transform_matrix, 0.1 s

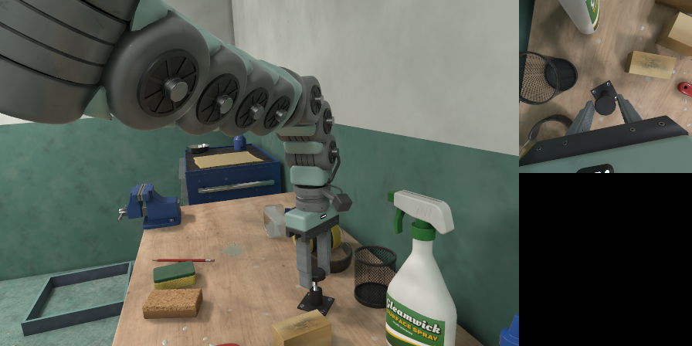R 496 415 68, 0 0 -100, -74 -67 0, 50. Base. Camera 379 -201 434, 3 97 -23, 100 -5 -7
matrix: 0.670 -0.742 0.002 0.496 -0.742 -0.670 -0.005 0.415 0.005 0.002 -1.000 0.068; gripper: 0.050
base: 0.000 0.000 0.000

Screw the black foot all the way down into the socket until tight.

matrix: 0.940 -0.341 -0.003 0.495 -0.341 -0.940 0.002 0.414 -0.003 -0.001 -1.000 0.069
